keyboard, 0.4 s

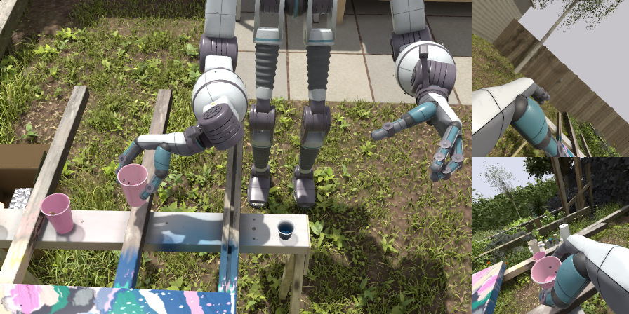R -245 908 793, -51 65 -57, -77 -4 63, 50, tips 22 19 153, 30 90 154, 6 89 155. L 333 711 706, -78 17 -60, -59 14 80, 119, tips 21 13 152, 30 -130 154, 6 -130 154. Camera 1747, 0 72 70, 100 0 0

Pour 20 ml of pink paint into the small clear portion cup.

R> d65 r5 i8 q12 j5 x15
